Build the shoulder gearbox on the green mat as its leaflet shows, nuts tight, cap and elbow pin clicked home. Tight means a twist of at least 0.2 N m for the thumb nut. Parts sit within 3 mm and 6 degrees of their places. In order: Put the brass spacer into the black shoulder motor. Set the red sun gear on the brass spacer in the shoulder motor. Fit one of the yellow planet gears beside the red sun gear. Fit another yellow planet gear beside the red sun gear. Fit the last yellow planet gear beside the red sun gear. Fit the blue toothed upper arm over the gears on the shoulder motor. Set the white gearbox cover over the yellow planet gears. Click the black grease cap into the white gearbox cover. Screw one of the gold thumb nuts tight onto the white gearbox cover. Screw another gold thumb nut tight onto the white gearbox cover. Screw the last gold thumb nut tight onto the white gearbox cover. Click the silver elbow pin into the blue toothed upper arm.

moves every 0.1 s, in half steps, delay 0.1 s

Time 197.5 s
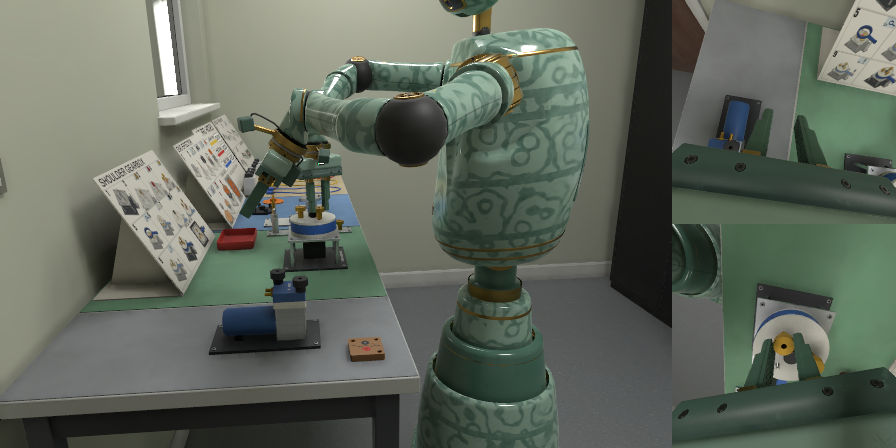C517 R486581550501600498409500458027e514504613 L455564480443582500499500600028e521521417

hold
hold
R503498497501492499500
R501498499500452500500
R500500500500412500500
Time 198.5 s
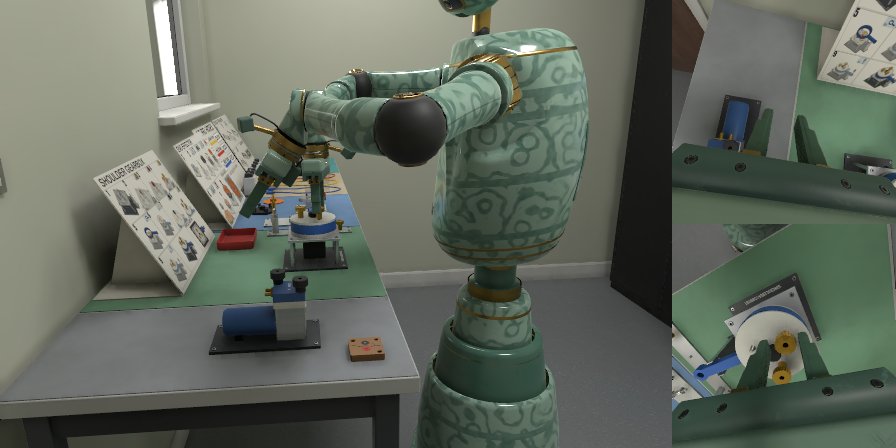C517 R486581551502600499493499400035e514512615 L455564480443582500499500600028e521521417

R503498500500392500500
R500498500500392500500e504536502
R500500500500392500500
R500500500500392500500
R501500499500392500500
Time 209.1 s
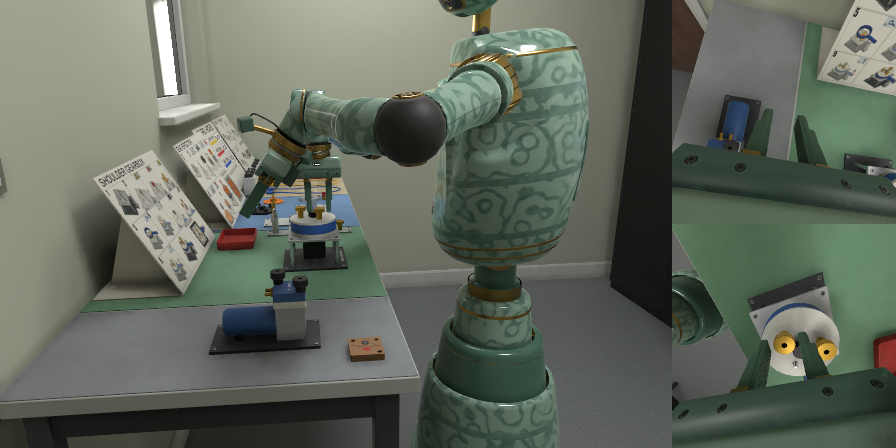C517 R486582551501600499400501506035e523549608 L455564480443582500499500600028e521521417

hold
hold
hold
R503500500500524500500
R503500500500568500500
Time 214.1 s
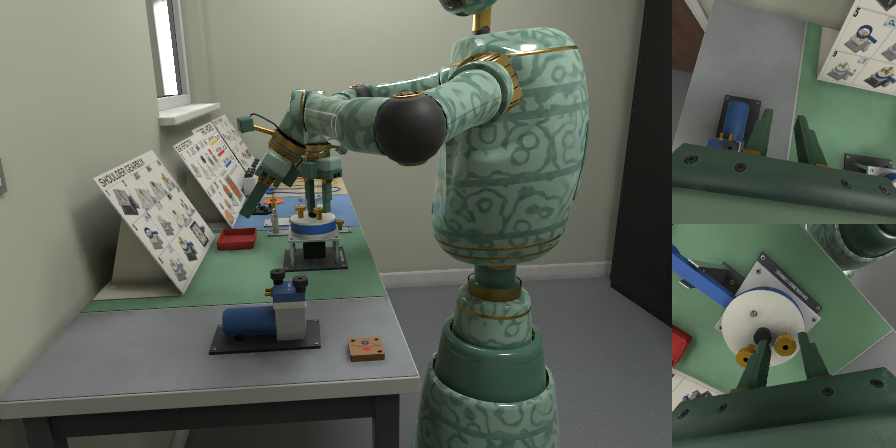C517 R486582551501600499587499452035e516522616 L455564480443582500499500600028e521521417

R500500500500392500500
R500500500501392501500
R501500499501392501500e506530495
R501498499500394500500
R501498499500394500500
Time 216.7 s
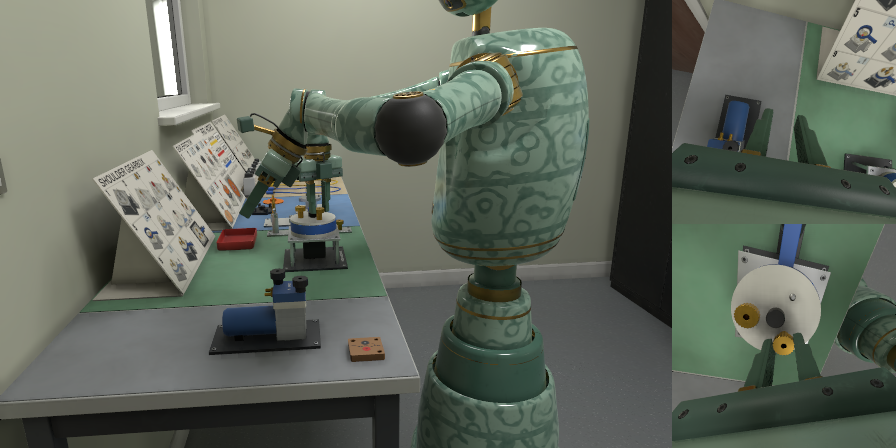C517 R486582550500600499593500537024e517530615 L455564480443582500499500600028e521521417

R500500503500598500500
R503500503500598500500
R503500503500596500500e497482503
R503500503500596500500
R503500503500596500500
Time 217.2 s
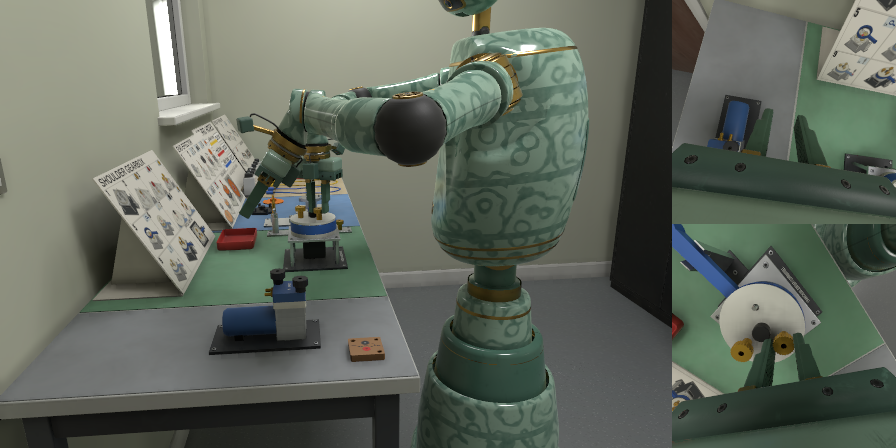C517 R486582550500600499585499448024e516523616 L454564480443582500499500600028e521521417

R503500503500596500500
R503500503500596500500
R503500503500592500500
R503500503500576500500
R503500503500560500500
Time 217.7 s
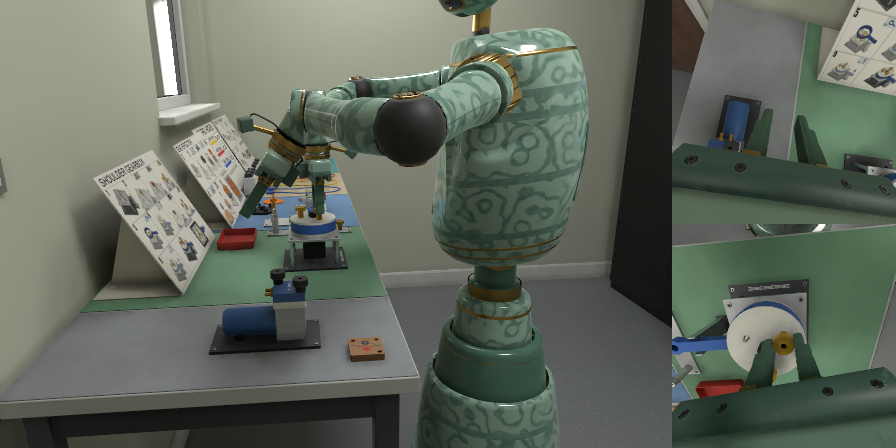C517 R486582550500600499510499401024e515516615 L455564480443582500499500600028e521521417

R503500503500552500500
R503500503500546500500
R503500503500528500500
hold
hold
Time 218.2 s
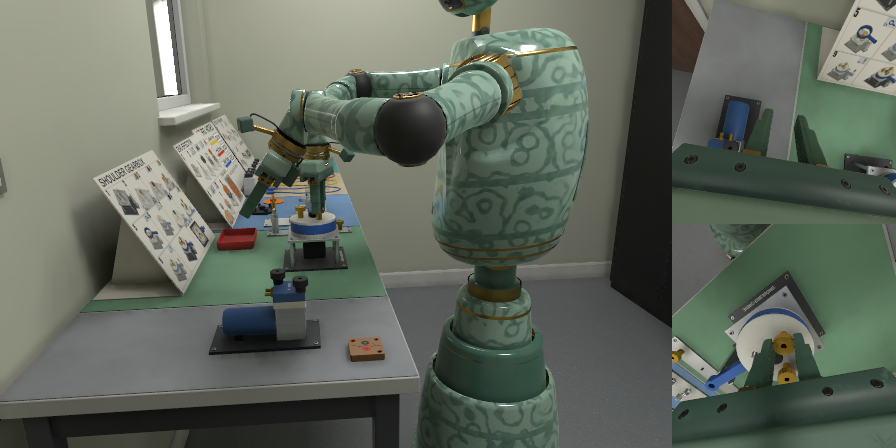C517 R486582550501600499466500406024e514512614 L455564480443582500499500600028e521521417

R503500503500516500500
R501500501500530500500
R501500501500520500500
hold
R501500501500502500500
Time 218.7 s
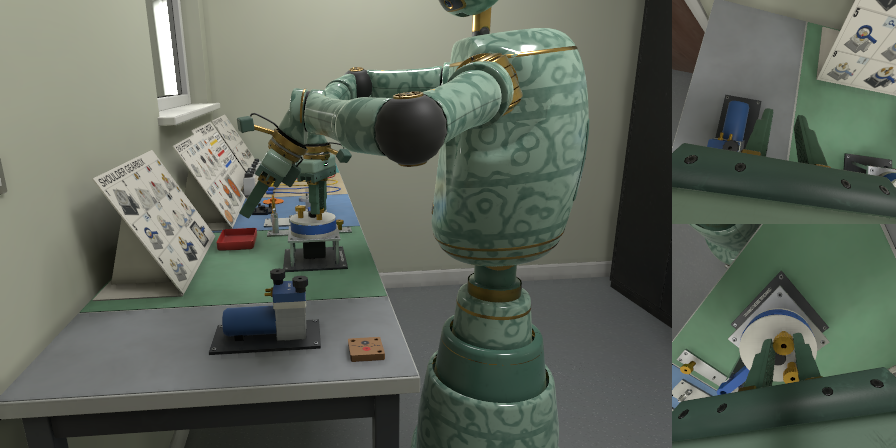C517 R486582550501600499453500412024e514511614 L455564480443582500499500600028e521521417

hold
R501500501500504500500
R501500501500518500500
R501500501500530500500
R501500501500522500500
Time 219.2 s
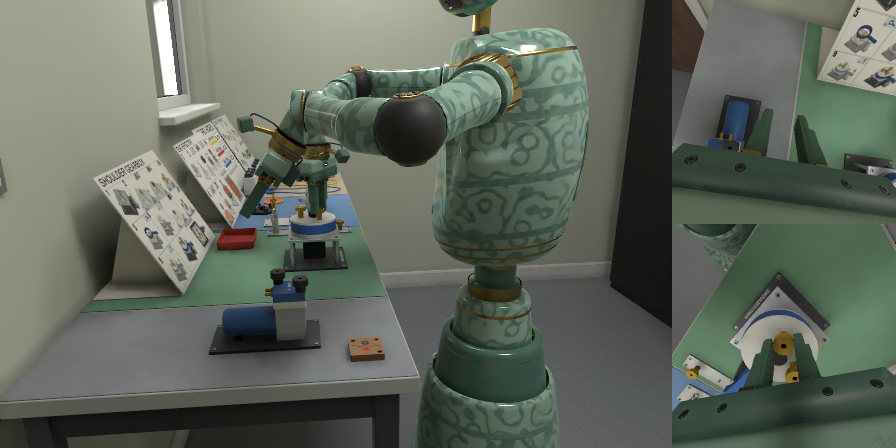C517 R486582550501600499445500416024e514510614 L455564480443582500499500600028e521521417

hold
hold
R501500501500502500511
hold
R501500501
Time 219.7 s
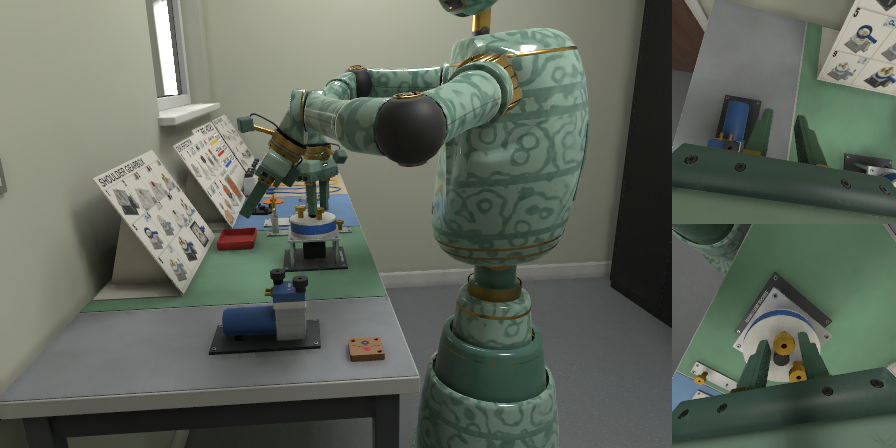C517 R486582550501600499440500420035e514509614 L455564480443582500499500600028e521521417

hold
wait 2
R501478504500496500509
R502458511500486500500
R506462533500456500500
R512476554501424499500e515510560
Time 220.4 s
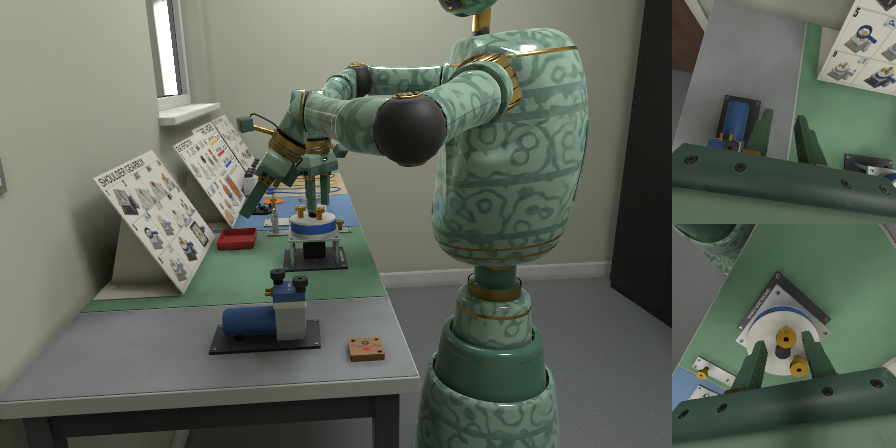C517 R486576552501600499448499415044e515506618 L455564480443582500499500600028e521521417

R515482568501406499500e520522571
R513484573501400499500e523522569
R514488574501398499500e527524567
R514490574501398499500e532526566
R514494574503398500500e535528563
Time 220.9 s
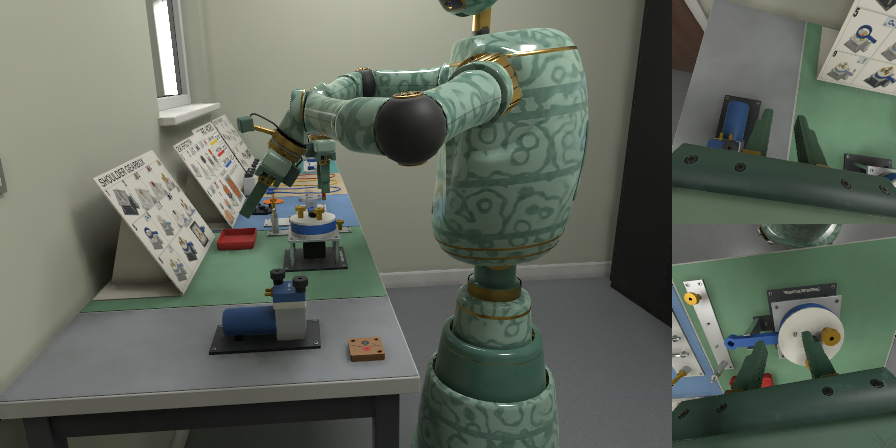C517 R490572569500600499526499403044e521511634 L455564480443582500499500600028e521521417

R514498574503398500500e536532556
R515502568503398497500e538534552
R513508564503400497500
R512518560501400499500
R512528560501398499500
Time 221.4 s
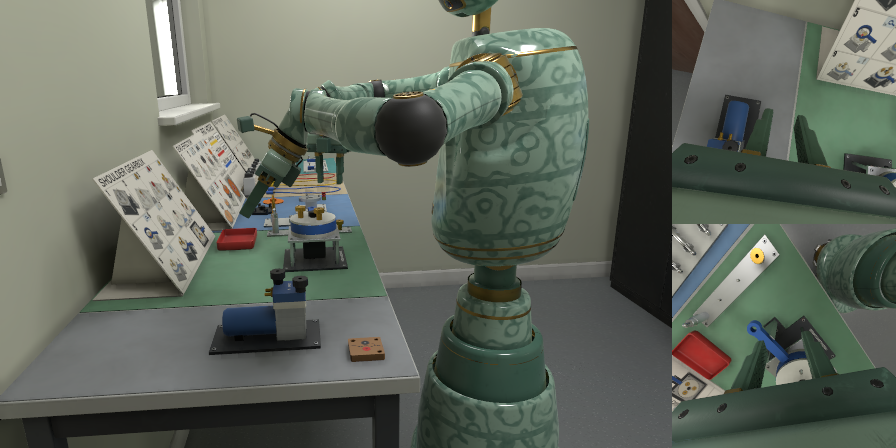C517 R494573591500600500597500476044e534522652 L455564480443582500499500600028e521521417

R512538560501398499500
R514546558501400499500e550556530
R512554557501400499500e552562523
R511558553500398500500
R511556550500400500500
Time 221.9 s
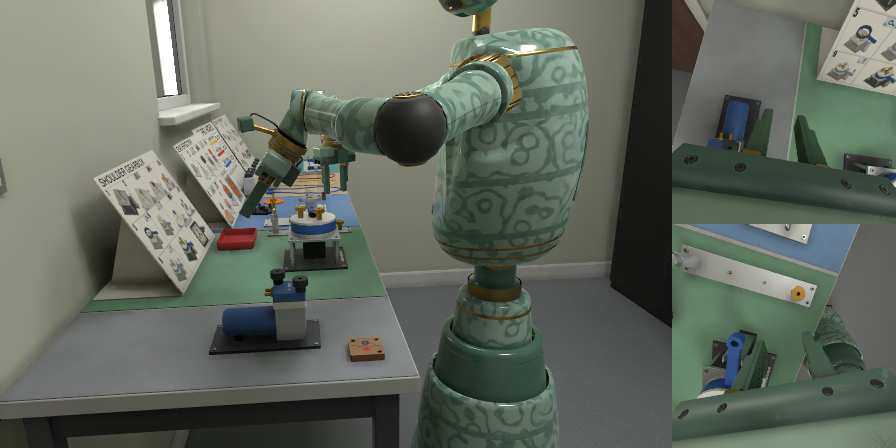C517 R497584605500600500581500559044e545535658 L455564480443582500499500600028e521521417

R510552546500406500500
R509540536500426500500
R506528524501450501500
R502514511501474501500
hold
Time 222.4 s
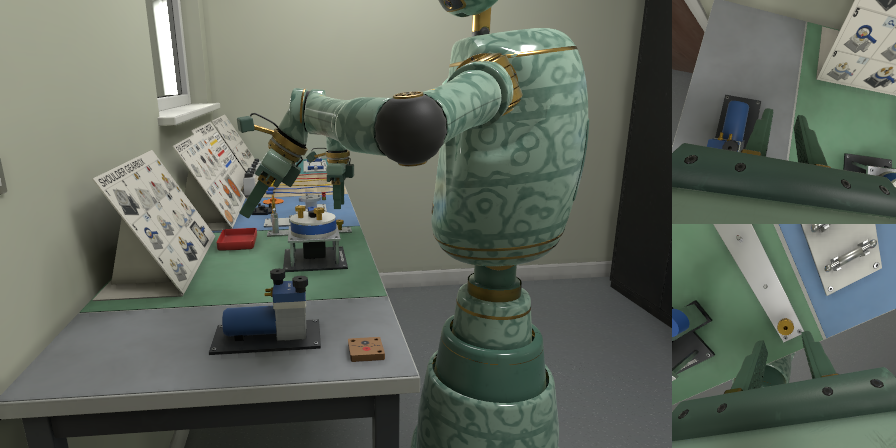C517 R500596616500600500517500598044e556544661 L455564480443582500499500600028e521521417

R500498500
R500498500500500500500
hold
R501502499
R501520499
R501536499499498499500
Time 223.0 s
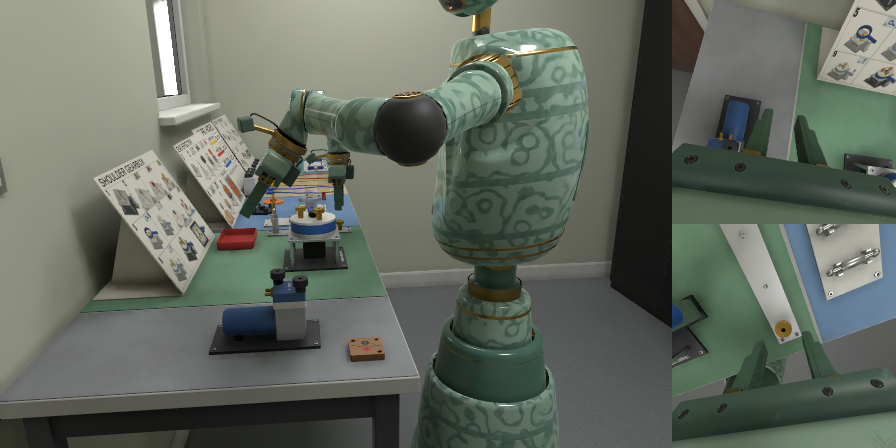C517 R500597617500600500514500599044e556544661 L455564480443582500499500600028e521521417

R500540500
R500536500
R501530499
R501524499
R503514500
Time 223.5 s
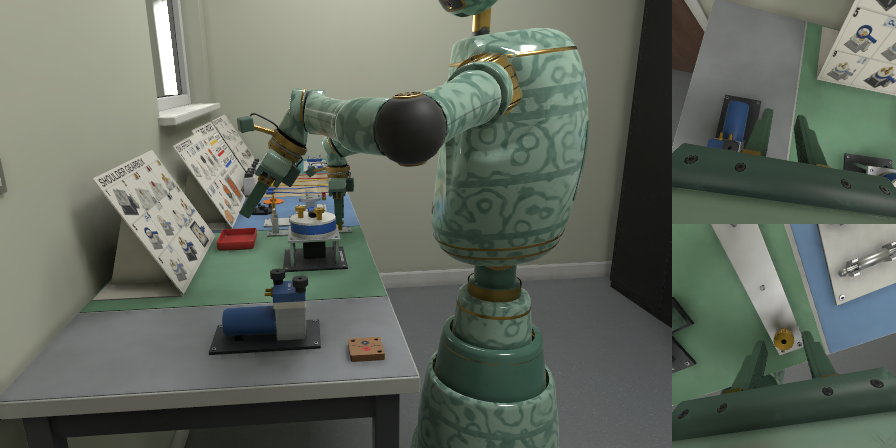C517 R499607616500600499513501599044e557550659 L455564480443582500499500600028e521521417

R501504501
hold
hold
R500498500500500500460
R500498500500500500460
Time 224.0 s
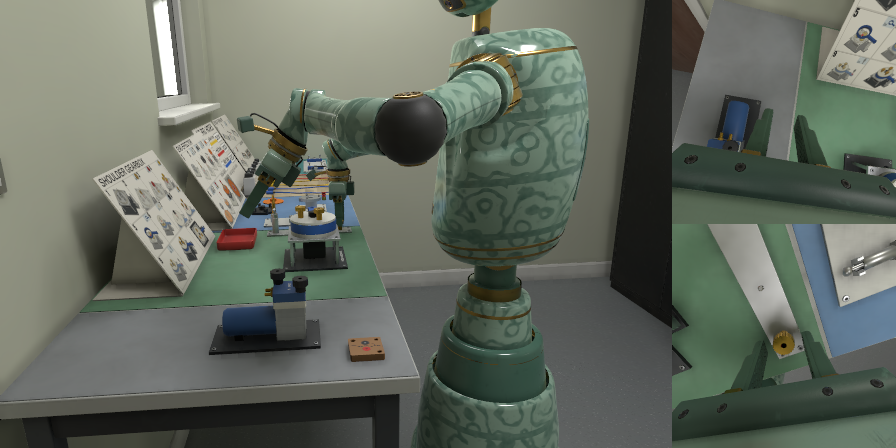C517 R500609617500600499513501599029e558550659 L455564480443582500499500600028e521521417

R500498500500500500471
hold
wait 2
R500478500
R500454497
R499440487500496500500
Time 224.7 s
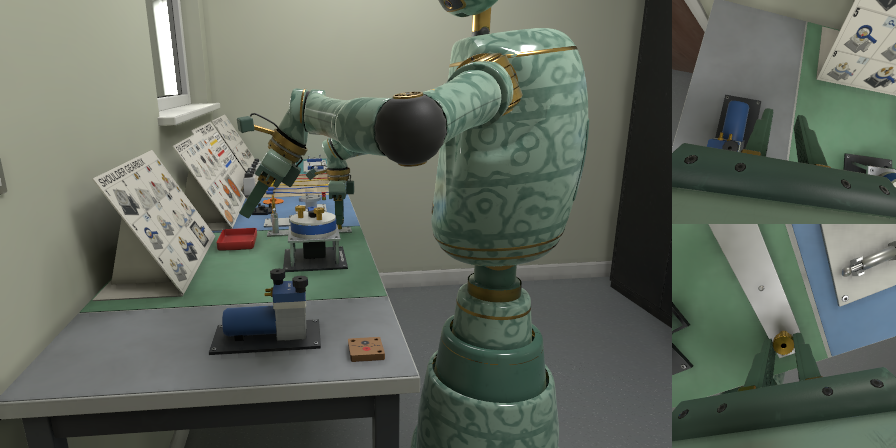C517 R499607617500600499513501599024e557549659 L455564480443582500499500600028e521521417

R492436474501490499500
R489430459501484499500
R486426444500480500500
R484428436500478500500
R483436429501478499500
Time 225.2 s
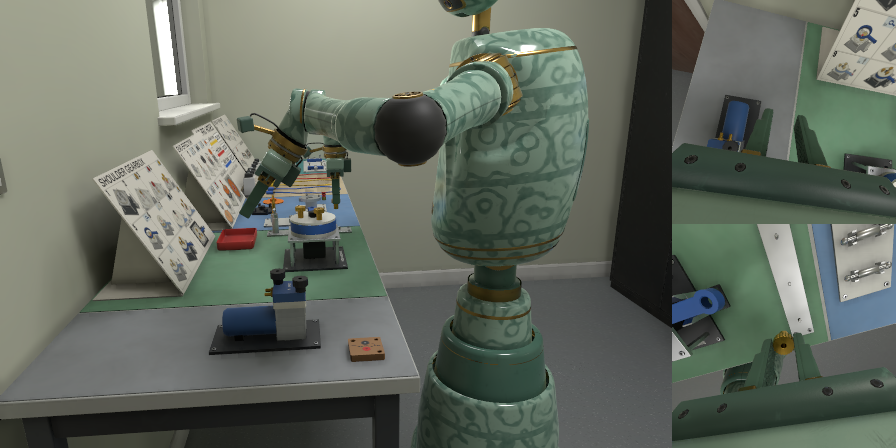C517 R497588608500600500501500600024e548541658 L455564480443582500499500600028e521521417

R482454422500478500500e438480448
R479470413500476500500e443494439
R479484407500476500500
R478494406499476501500
R479498407499478501500
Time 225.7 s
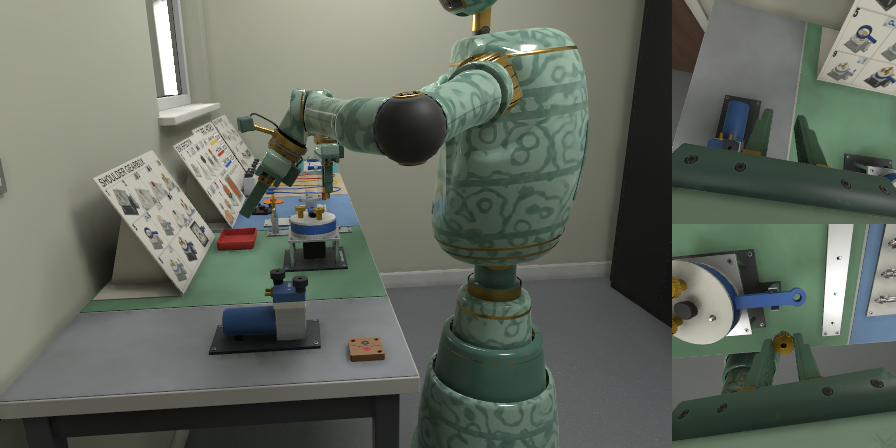C517 R491578585501600501479500598024e531536643 L455564480443582500499500600028e521521417

R480498412499478501500
R486500429499482501500
R489500450499490501500
R494500476499496501500
hold
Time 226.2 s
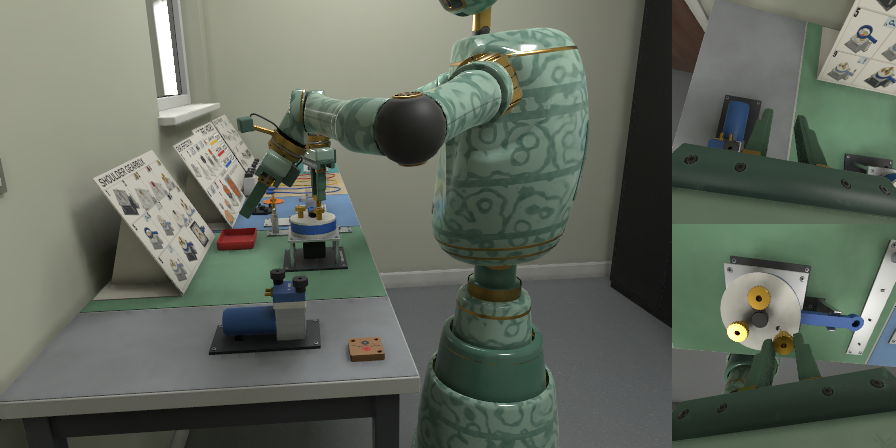C517 R486577564501600500462500593024e521536625 L455564480443582500499500600028e521521417

hold
hold
hold
R503502500499500499500
R503506500497498497500
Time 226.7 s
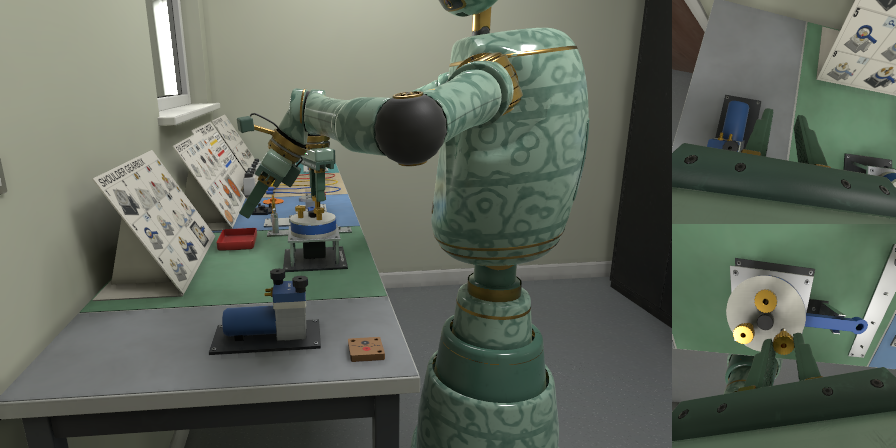C517 R485578564501600500462501592024e521536624 L455564480443582500499500600028e521521417

R501510501
R501510501
R500508500
R501508499
R503508500
